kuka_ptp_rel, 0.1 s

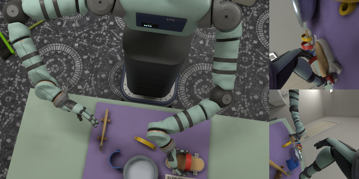R joints 60 90 -71 110 15 31 32, 508 -226 161, 50 50 -71, 16 75 64, 81, tips 13 -11 103, 18 89 104, 4 90 106. L joints 66 23 -60 75 47 -132 81, 603 186 46, -2 82 -57, -100 -3 0, 69, tips 13 2 104, 18 -81 105, 3 -78 105. Torso joints 225. Base. Camera 642 -23 1170, -27 -4 -96, -15 99 0

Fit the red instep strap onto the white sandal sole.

L: PTP_REL {A1 0.06, A2 -0.01, A3 -0.15, A4 -0.18, A5 -0.04, A6 0.25, A7 -0.03}
L: GRIP(54.0)
